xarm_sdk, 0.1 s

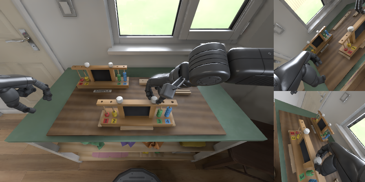R 411 -71 180, -1 0 -100, 76 64 -1, 20, tips 15 29 124, 24 64 126, 6 64 125, -10 41 58, -21 40 53. L 356 329 224, 0 0 -100, -97 26 0, 37, tips 15 -20 124, 24 -72 125, 6 -73 125, -10 -40 66, -22 -39 59. Base. Head 0 37. Camera 157 1 490, 69 0 -72, 0 -100 0
right.set_servo_cartesian([411.0, -71.4, 179.6, -179.5, 0.0, 130.1])
right.set_gripper_position(176)
right.move_thumb(15.3, 29.2, 124.0)
right.move_index(23.6, 64.0, 125.5)
right.move_middle(5.7, 64.2, 125.2)
right.move_ring(-10.0, 40.8, 57.6)
right.move_little(-21.4, 40.5, 52.6)
left.set_servo_cartesian([355.9, 329.4, 224.2, 179.8, 0.0, -104.9])
left.set_gripper_position(331)
left.move_thumb(15.0, -20.3, 124.3)
left.move_index(23.6, -72.5, 125.2)
left.move_middle(6.2, -72.9, 125.2)
left.move_ring(-9.7, -40.1, 65.8)
left.move_little(-21.5, -38.9, 59.2)
base.move(0.0, 0.0, 0.0)
head.move(-0.1, 37.1)

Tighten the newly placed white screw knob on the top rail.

right.set_servo_cartesian([410.6, -71.1, 179.9, -179.5, 0.0, 104.1])
right.set_gripper_position(48)
right.move_thumb(17.0, 44.1, 119.4)
right.move_index(21.9, 54.2, 122.7)
right.move_middle(5.5, 55.8, 122.3)
right.move_ring(-10.4, 41.1, 56.9)
right.move_little(-21.4, 41.5, 50.6)
left.set_servo_cartesian([355.8, 329.2, 224.3, 179.8, 0.0, -104.9])
left.set_gripper_position(334)
left.move_thumb(14.8, -19.7, 123.8)
left.move_index(23.7, -71.7, 125.2)
left.move_middle(6.2, -73.8, 125.1)
left.move_ring(-9.8, -40.1, 65.9)
left.move_little(-21.6, -39.5, 59.2)
base.move(0.1, -0.1, 0.0)
